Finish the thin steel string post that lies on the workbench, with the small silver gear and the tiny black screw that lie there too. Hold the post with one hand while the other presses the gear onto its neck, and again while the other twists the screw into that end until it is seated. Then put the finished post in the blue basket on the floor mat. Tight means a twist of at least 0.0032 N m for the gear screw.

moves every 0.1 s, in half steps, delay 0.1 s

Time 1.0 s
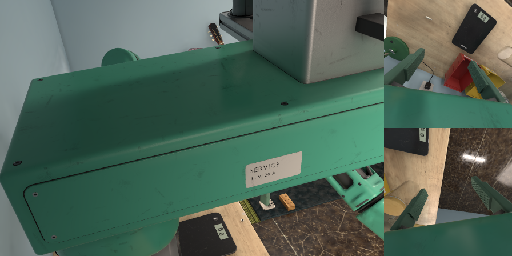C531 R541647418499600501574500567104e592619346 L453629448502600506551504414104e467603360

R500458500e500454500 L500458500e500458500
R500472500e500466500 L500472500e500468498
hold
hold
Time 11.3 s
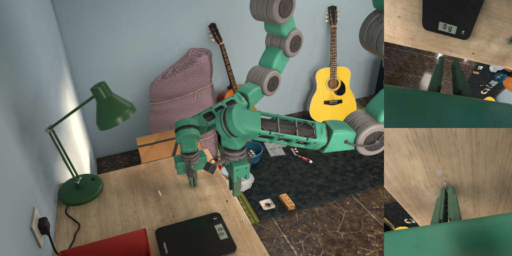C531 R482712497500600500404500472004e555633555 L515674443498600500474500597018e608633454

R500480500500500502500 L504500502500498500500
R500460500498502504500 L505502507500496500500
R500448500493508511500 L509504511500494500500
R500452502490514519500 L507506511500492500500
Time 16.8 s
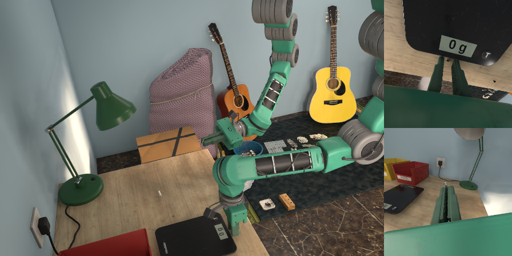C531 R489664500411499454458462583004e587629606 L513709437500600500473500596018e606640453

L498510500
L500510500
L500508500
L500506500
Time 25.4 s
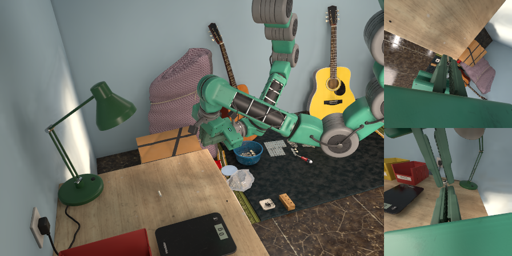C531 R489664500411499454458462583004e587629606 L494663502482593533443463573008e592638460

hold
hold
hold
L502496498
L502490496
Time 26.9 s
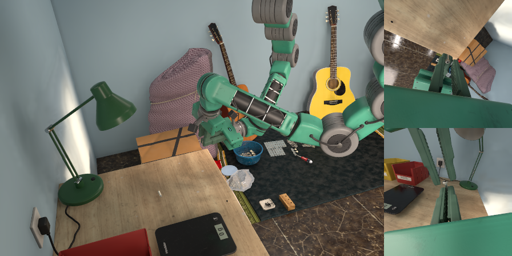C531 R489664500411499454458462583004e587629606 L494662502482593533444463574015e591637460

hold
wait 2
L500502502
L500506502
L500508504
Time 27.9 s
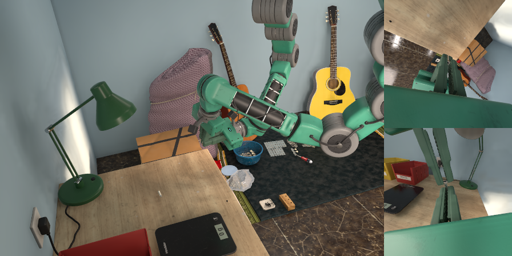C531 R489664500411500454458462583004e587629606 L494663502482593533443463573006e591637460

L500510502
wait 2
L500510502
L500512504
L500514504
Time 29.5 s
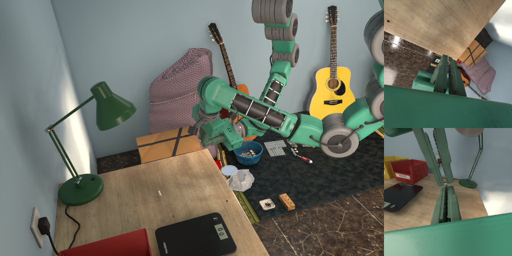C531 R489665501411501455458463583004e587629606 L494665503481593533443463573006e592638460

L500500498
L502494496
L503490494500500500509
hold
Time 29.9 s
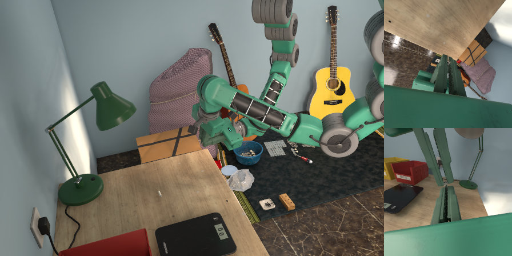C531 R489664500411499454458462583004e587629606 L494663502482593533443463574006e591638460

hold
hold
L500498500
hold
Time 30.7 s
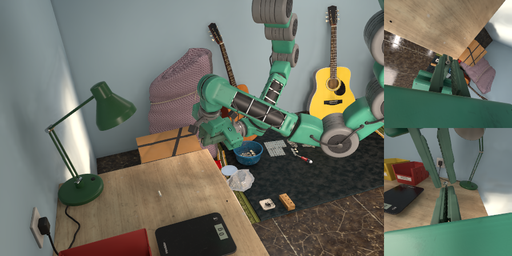C531 R489663500411499454458462583004e587629606 L494663502482593533443463573015e592637460

hold
hold
hold
hold
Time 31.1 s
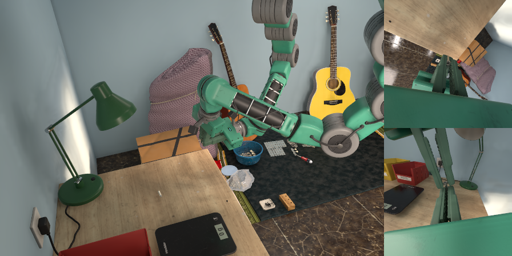C531 R489664500411499454458462582004e587629606 L494664502482593533443463574009e592638460

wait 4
L500498498
L500496498
hold
hold
hold
L500498500500500500510
L498500500500500500508
hold
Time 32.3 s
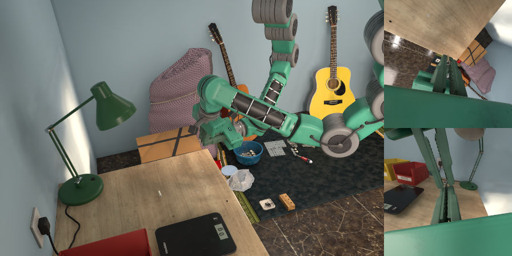C531 R489663500411499454458463583004e587629606 L494663502482593533443463573008e592638460

hold
hold
hold
hold
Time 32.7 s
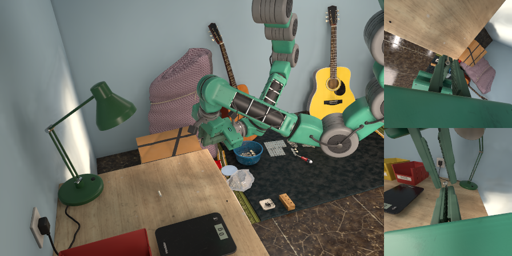C531 R489664500411499454458462582004e587629606 L494663502482593533443463573016e591637460

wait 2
L507484491
L514470477498500498500
L525470454488500495500
L535488437479500488509
L544522424471500485500
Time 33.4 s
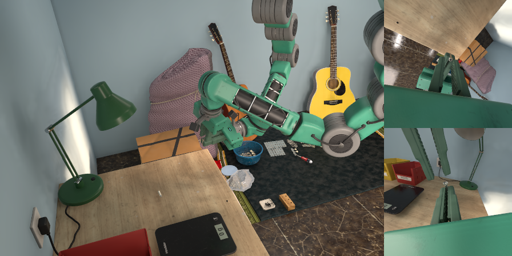C531 R489664500411499454458463582004e587629606 L496659498483594531443465574016e592637459

L545554420470500483500
L544584426472500483500
L537596438475500485500
L530606449479500488500
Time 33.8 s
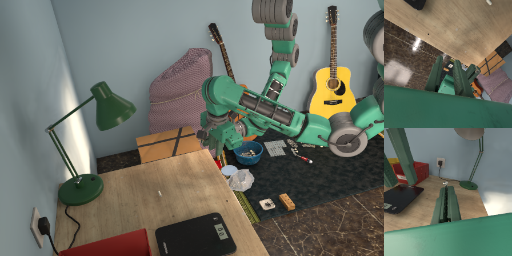C531 R489664500411499454458462582004e587629606 L505670482494599511440488579025e598637457

L523606458483500490500
L517610468488500495500
L512608477494500497500
L510598485
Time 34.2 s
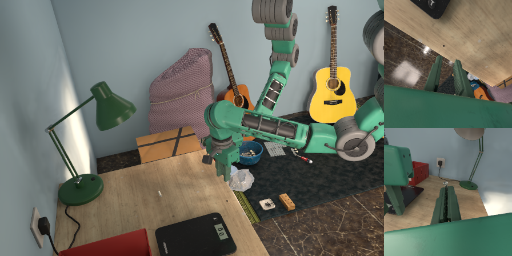C531 R489664500411499454458462583004e587629606 L509688475499600501440499580025e601640457

L505580490
L503558494
L502540498
L500522500
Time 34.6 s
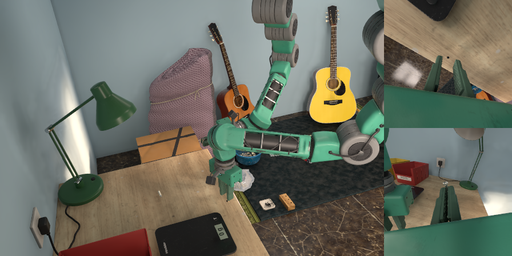C531 R489664500411499454458462583004e587629606 L511705472500600500440500580025e604642456

hold
hold
hold
hold
L500504500
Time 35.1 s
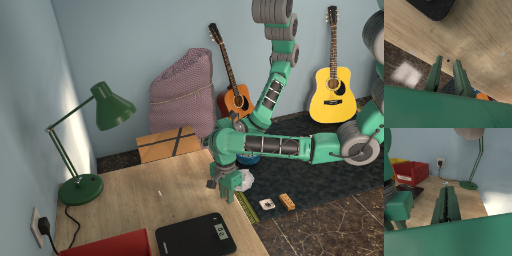C531 R489664500411499454458462583004e587629606 L511708472500600500440500580025e604643456

L498508500
L498512500
L498512500
L500510500
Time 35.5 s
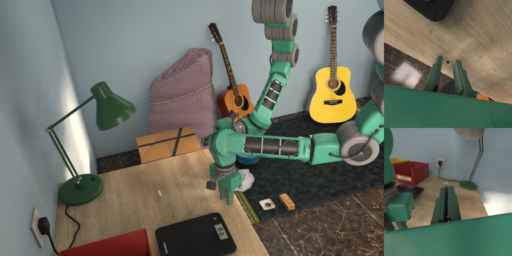C531 R489664500411499454458462583004e587629606 L510710472500600500440500580025e604643456

L500508500
L500506500
L500506500
L500506500498500500475
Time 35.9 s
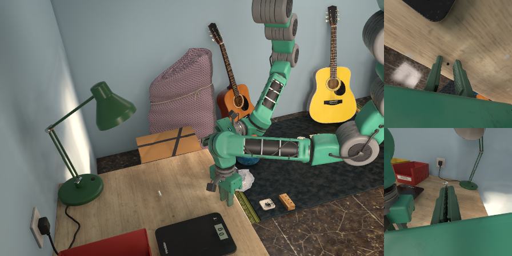C531 R489664500411499454458462583004e587629606 L510711472500600500440500580025e604643456

L500500500500500500500
hold
hold
hold
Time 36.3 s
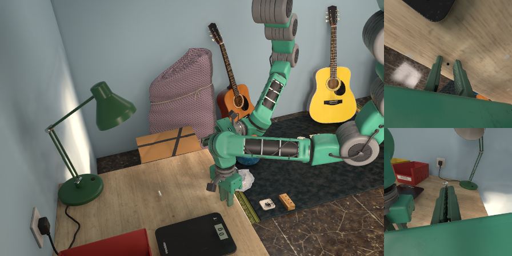C531 R489664500411499454458462582004e587629606 L510711472500600500440500580025e604643456

hold
hold
hold
hold
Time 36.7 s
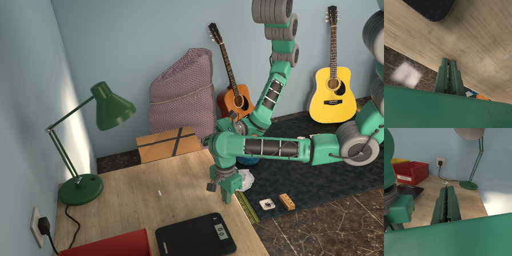C531 R489664500411499454458462583004e587629606 L510711472500600500440500580005e604643456

hold
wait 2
L500480500
L500456502
L498428504
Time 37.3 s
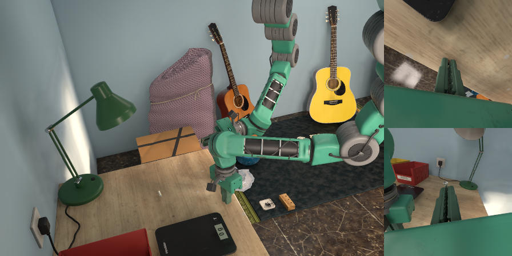C531 R489664500411499454458462582004e587629606 L511710472500600500440500580005e604643456

L497412506502500500500
L493396509504500500500
L490386515508500503500
L488382523510500505500
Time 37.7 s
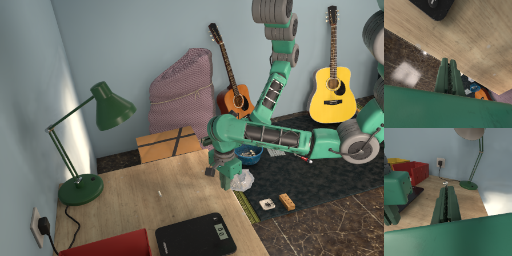C531 R489664500411499454458463582004e587629606 L510693473499600502440498580005e603641456

L483382530513500507500
L476386540517500508500
L470390551521500510500
L461404568527500513500
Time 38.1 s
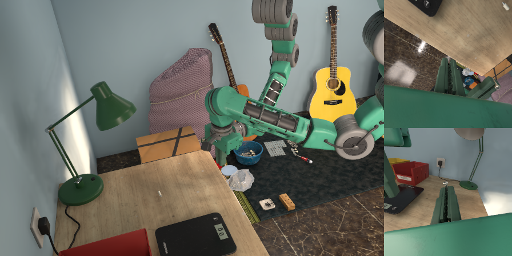C531 R490664500411499454458462582004e587629606 L507670479494599510440488579005e599637457

L455424580531500515500
L455462580529500515500
L461500568521500512500
L475528548513500507500
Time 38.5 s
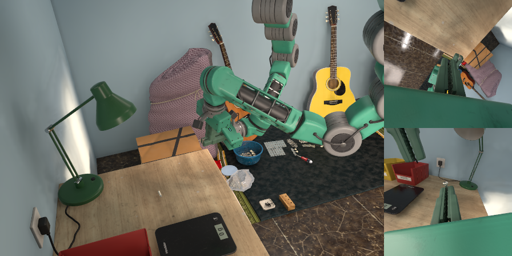C531 R489663500411499454458462583004e587629606 L498655493485595528442469575005e592636459

L485530529
L493522509
L498510502
hold
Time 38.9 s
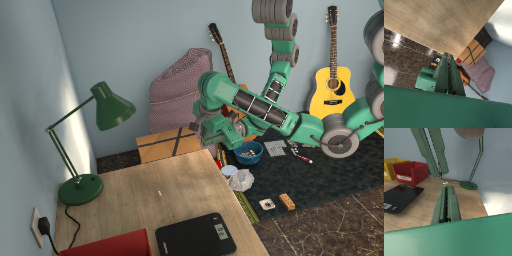C531 R489664500411499454458463583004e587629606 L495660500482593533443463573005e591638459

hold
hold
L498504502
L494508501
L494510503
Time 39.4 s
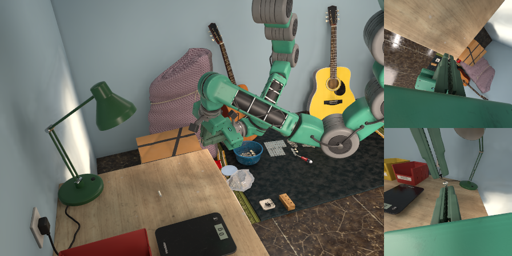C531 R489664500411499454458462583004e587629606 L495660500482593533443462573005e591638459

L496508504
L498506504
L500504504
L500502502
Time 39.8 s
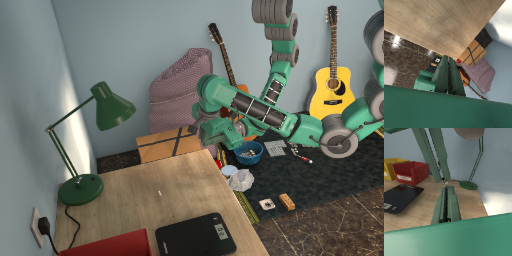C531 R489664500411499454458462583004e587629606 L494662501482593533443463573005e591638460

hold
hold
hold
L498500500
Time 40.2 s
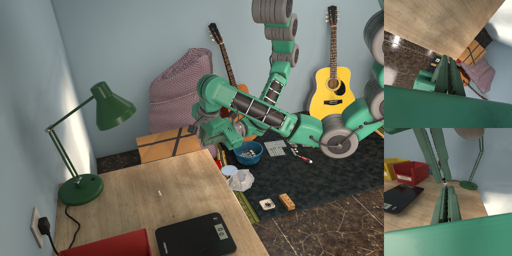C531 R489664500411499454458462583004e587629606 L494662501482593533443462573005e591638460

L498500502
hold
L500500502
hold
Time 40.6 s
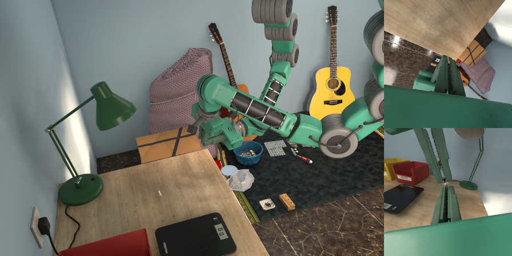C531 R489664500411499454458462582004e587629606 L493662501482593533443462573005e591638460

hold
L500500500
hold
hold
L500502500
hold
L500504502
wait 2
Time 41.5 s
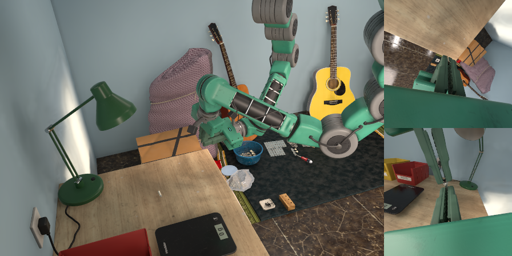C531 R489664500411499454458462582004e587629606 L493662501482593533443462573005e591638460

hold
L500502500493530509500
L500500502488558521500
L500500502485574527500
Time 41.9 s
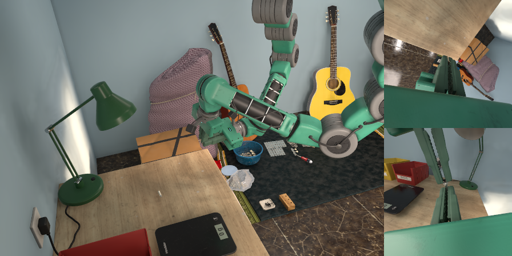C531 R489664500411499454458462582004e587629606 L493663501482593533454463581005e591638460

L500500502485576527500
L500502502485576527500
L500500502485578527500
L500500502485576527500
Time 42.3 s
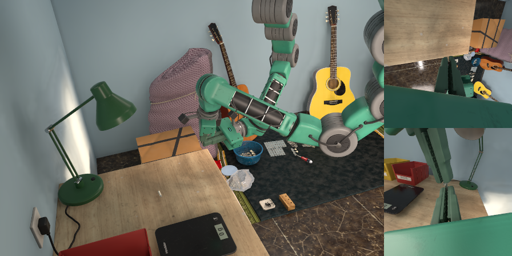C531 R489664500411499454458463583004e587629606 L493662502482593533507468595005e591637460

L500502500485576527500
L500502500485576527500
L500500500485576527500
L500500500485576527500
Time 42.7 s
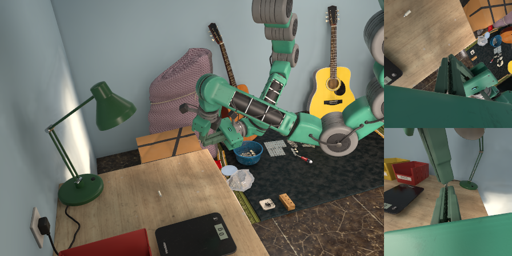C531 R489664500411499454458462582004e587629606 L493662502482593533559483579005e591637460

L500502502485576529500
L502502500485576529500
L502502500485576527500
L502502500485576527500
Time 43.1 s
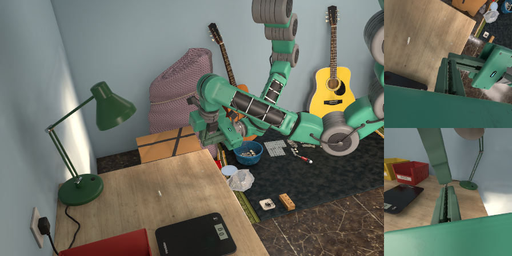C531 R489664500411499454458462582004e587629606 L494662502481593533592505540005e592636460

L500500500485576527500
L500500500485576527500
L500502500485576527500
L500502500485576527500
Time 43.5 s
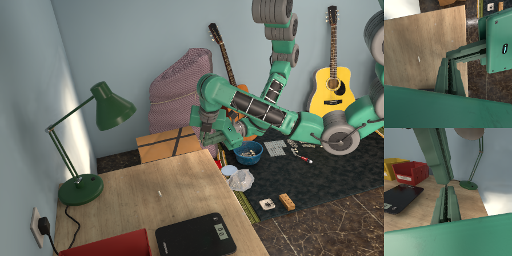C531 R489664500411499454458463583004e587629606 L494662502482593533597523488005e592635460

L502502500485576527500
L502502498485576527500
L500502498485572527500
L500502500490548517500
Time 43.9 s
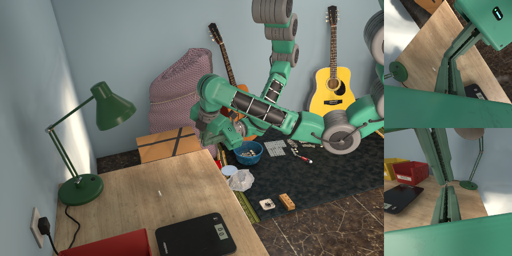C531 R489664500411499454458462582004e587629606 L494662502482593533572535440005e592635460

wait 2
L500500500
hold
L500500500500500500510
L500502500500500500504
L498502500505478492500
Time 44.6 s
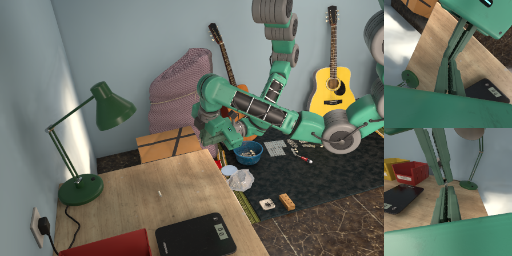C531 R489664500411499454458462583004e587629606 L494662502482593533560537429005e592634460

L498500500512436477500
L498500498518402466500
L498498500520390462500
L500498500522388462500
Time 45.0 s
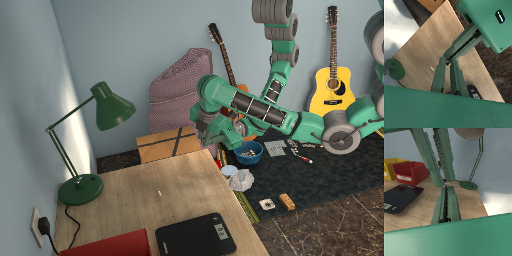C531 R489663500411499454458463583004e587629606 L494663502482593533585531458010e592635460

L500498500522388462500
L500498498522388460500
L500498498522388460500
L498498500522388460500
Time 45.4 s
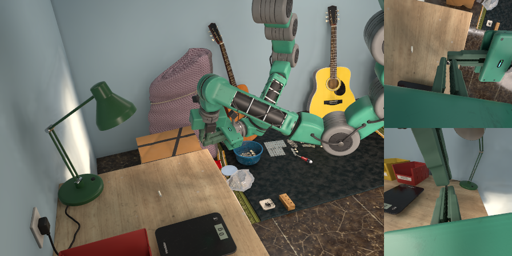C531 R490664500411499454458462583004e587629606 L494663502482593533594507533010e592636460

L500500500522386460500
L500500500522386460500
L500500500522386460500
L500500500522388460500
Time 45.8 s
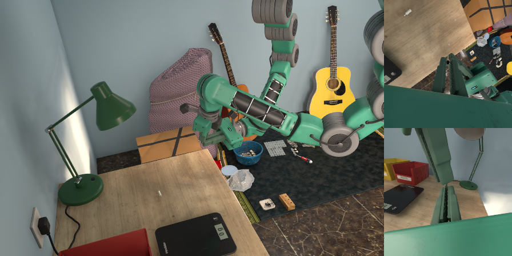C531 R489664500411499454458462582004e587629606 L494662502482593533543477587010e591637460

L498498500522388460500
L500500500522388460500
L500500500522388460500
L502502500522390460500
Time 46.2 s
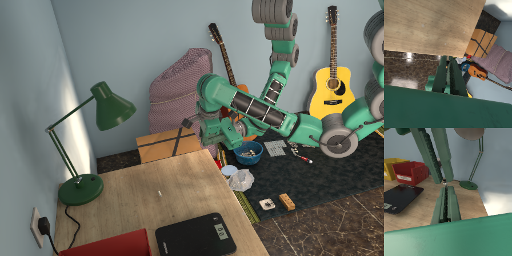C531 R489664500411499454458462583004e587629606 L494662502482593533464462585010e591638460

L500498500522388460500
L500500500522388460500
L500500500522388460500
L500500500522390460500
